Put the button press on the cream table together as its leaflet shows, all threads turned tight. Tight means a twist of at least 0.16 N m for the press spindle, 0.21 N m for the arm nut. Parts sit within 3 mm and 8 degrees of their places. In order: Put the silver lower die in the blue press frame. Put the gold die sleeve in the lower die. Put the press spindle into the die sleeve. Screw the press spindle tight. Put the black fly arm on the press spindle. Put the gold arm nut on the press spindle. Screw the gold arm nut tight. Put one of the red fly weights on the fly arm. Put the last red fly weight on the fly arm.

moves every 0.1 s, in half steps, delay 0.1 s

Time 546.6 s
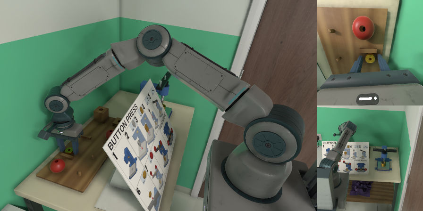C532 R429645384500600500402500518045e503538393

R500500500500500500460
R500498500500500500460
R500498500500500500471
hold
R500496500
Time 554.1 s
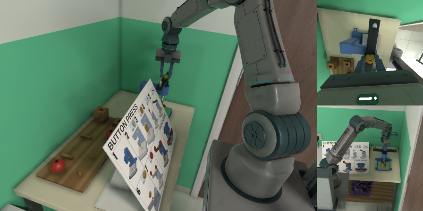C532 R517594468500600500598500482028e558495400

R502494499502616499500
R502494499502616499500
R502494499502616499500e478498489
R501494497503616501500
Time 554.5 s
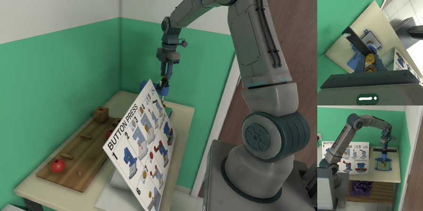C532 R517594468500600500554500416028e552495397

R501494497503616501500
R501496497502616499500
R501496497500616500500
R501496497501616502500
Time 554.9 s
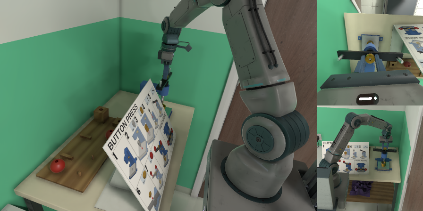C532 R517594468500600500474500403028e546495395

R501496497502608499500
R501494497502570499500
hold
R501494497500504500500
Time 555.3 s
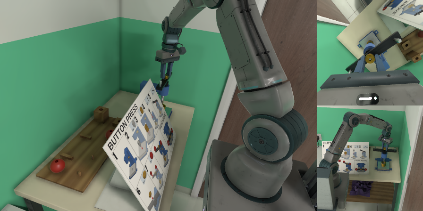C532 R517594468500600500424500435028e541496392

hold
R501496497500500500510
hold
hold
hold
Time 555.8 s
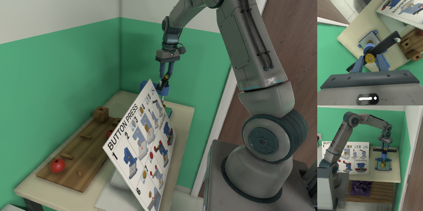C532 R517594468500600500422500437038e541495392

R500502500500490500500
R500500500500450500500e518498508
R501500502499406498500
R501502502499382498500
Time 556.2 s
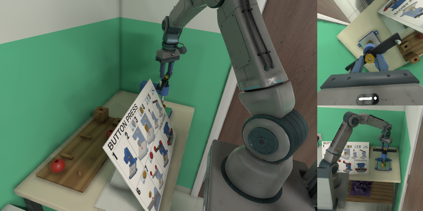C532 R517594468500600500432500427038e542495393

R500502500500378500500
R501500497498378501500
R502500499497378499500e535498518
R501500502499378498500
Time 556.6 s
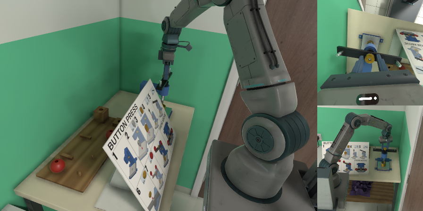C532 R517594468500600500510500400038e548495395

R501500502500378500500
R500500500498378501500
R500500500497378499500
R500500500499378498500
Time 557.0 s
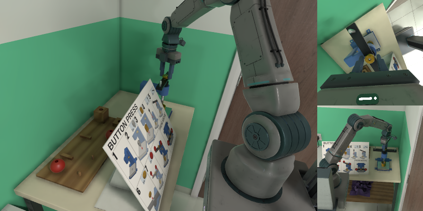C532 R517594468500600500583500444038e554495399

R500500500500378500500e534504516
R499498498498378501500
R502500499497378499500
R500500500499378498500
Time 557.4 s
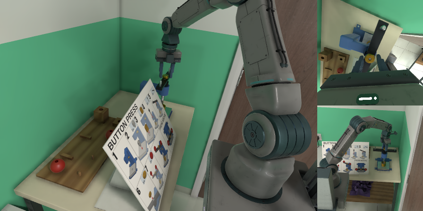C532 R517594468500600500599500516038e561495402

R500500500499378498500
R500500500499378498500e534512520
R500500500497376499500
R500500500498378501500
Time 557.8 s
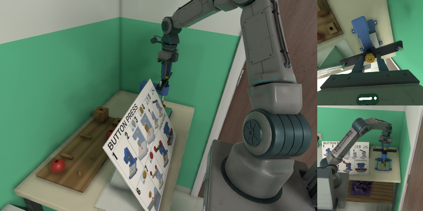C532 R517594468500600500542500591038e566497405

R500500500498378501500
R500500500499378498500
R500500500499378498500e532518521
R498500501500378500500
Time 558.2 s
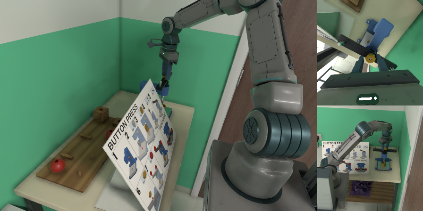C532 R517594468500600500457500590038e573500409

R500500500498386501500
R500500500500426500500
R500500500500470500500
hold
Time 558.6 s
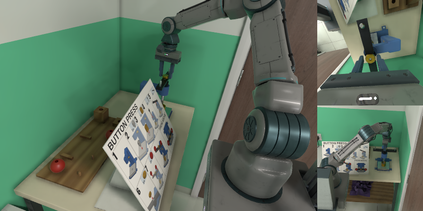C532 R517594468500600500407500537038e578503412

hold
R500500500500500500462
hold
hold
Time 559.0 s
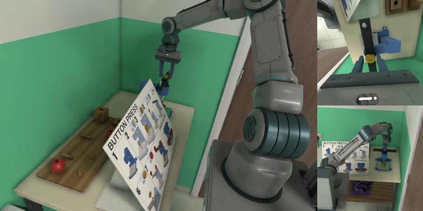C532 R517594468500600500406499534029e579503412

hold
R502500499500510500500
R502500499500550500500
R502500499500592500500
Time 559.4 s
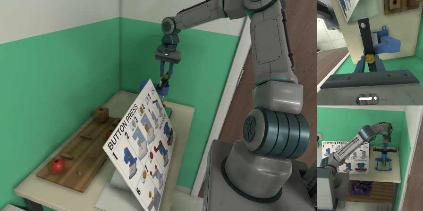C532 R517594468500600500408499540028e578503412

R502500499500618500500e473484483
R502500499502624499500
R502500499502624499500
R502500499503622501500
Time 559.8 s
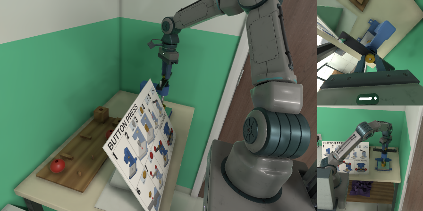C532 R517594468500600500466500594028e573500409

R502500499503622501500
R502500499503622501500e473488483
R502500499502622499500
R502500499502622499500
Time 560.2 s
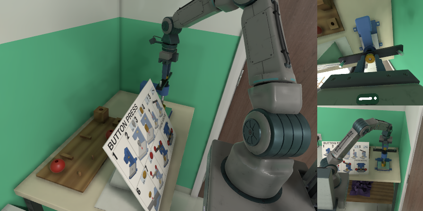C532 R517594468500600500541500591028e566497405

R502500499502624499500
R502500499502624499500
R502500499502622499500e474494485
R502500499502622499500
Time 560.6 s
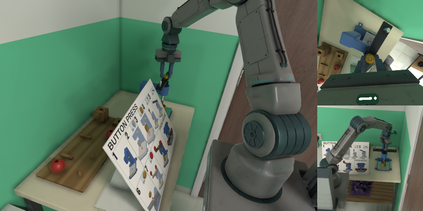C532 R517594468500600500596501527028e560496402

R503500501502622499500
R502500499502622499500
R502500499502622499500
R502502499502624499500
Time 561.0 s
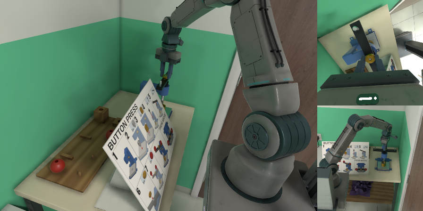C532 R517594468500600500577500436028e554495399

R502502499502624499500e475500488
R502502499502622499500
R502502499500622500500
R502502499502622499500
